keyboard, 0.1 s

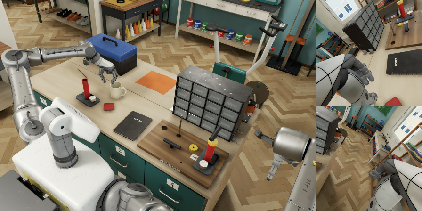R 455 663 495, 0 100 0, 81 0 58, 104, tips 9 -10 133, 25 112 135, 7 113 135, -11 113 131. L -250 803 1176, -1 100 0, -99 -1 -13, 27, tips 15 -29 134, 25 -72 135, 7 -72 135, -11 -43 72. Base. Camera 1026, 4 64 77, 100 -6 0

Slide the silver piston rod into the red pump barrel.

L> d21 r1 s11 q2
